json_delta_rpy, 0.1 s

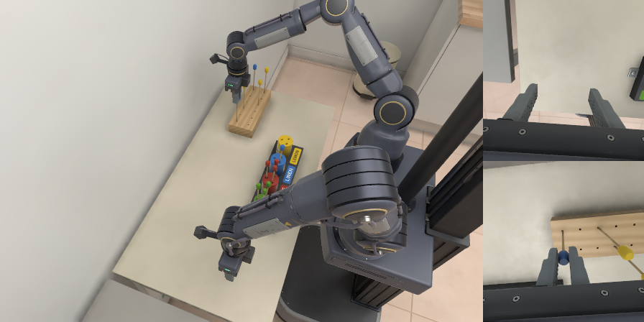R 577 -229 168, 0 0 -100, -1 -100 0, 14. L 360 343 147, 0 0 -100, 0 -100 0, 70. Base. Camera 252 635 1023, 19 -56 -80, -94 -35 2

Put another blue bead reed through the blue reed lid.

{"right": {"position": {"x": 0.0, "y": -0.1, "z": 9.5}, "grip": 0.09}}
